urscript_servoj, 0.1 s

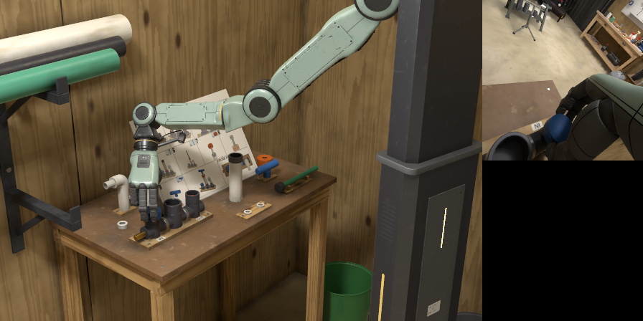R joints -39 38 46 36 -93 -104, 448 450 870, 0 0 -100, -79 62 0, 49, tips 20 21 149, 31 89 150, 8 90 150, -14 49 80. Torso joints 756. Base. Camera -1163 1301 1801, 75 -53 -40, -58 -81 0
servoj([-0.6843, 0.6630, 0.8020, 0.6289, -1.6153, -1.8115])
rq_move(147)
set_thumb([0.020, 0.021, 0.149])
set_index([0.031, 0.089, 0.150])
set_middle([0.008, 0.090, 0.150])
set_ring([-0.014, 0.049, 0.080])
set_torso([0.756])
set_base([0.000, 0.000, 0.0000])

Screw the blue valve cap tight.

servoj([-0.6804, 0.6333, 0.8557, 0.6365, -1.6006, -1.7507])
rq_move(162)
set_thumb([0.019, 0.029, 0.147])
set_index([0.030, 0.084, 0.149])
set_middle([0.008, 0.084, 0.149])
set_base([0.000, 0.000, 0.0001])
